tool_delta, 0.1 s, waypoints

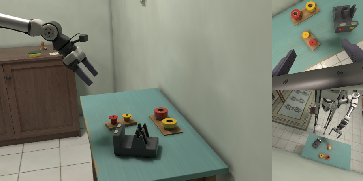R -179 379 1184, 60 80 -4, -5 -2 -100, 110. Camera 608, -1 35 94, 100 3 0

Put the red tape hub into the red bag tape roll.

R494495498501500500500
